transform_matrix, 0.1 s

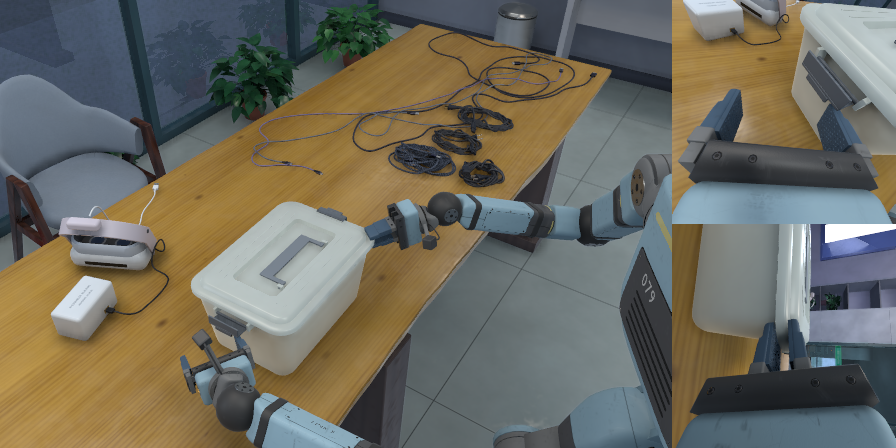R 571 -396 170, 90 39 -21, 19 8 98, 14. L 852 -68 127, 49 -82 -31, -85 -52 5, 94. Camera 558 679 1056, 7 -78 -62, -100 -9 0
right matrix: -0.396 0.192 0.898 0.571 0.918 0.084 0.387 -0.396 -0.001 0.978 -0.210 0.170; gripper: 0.014
left matrix: 0.200 -0.851 0.485 0.852 -0.238 -0.523 -0.819 -0.068 0.951 0.048 -0.307 0.127; gripper: 0.094

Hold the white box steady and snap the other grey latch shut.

right matrix: -0.397 0.208 0.894 0.571 0.918 0.091 0.386 -0.396 -0.001 0.974 -0.227 0.169; gripper: 0.000
left matrix: 0.174 -0.856 0.486 0.853 -0.258 -0.516 -0.817 -0.067 0.950 0.017 -0.311 0.145
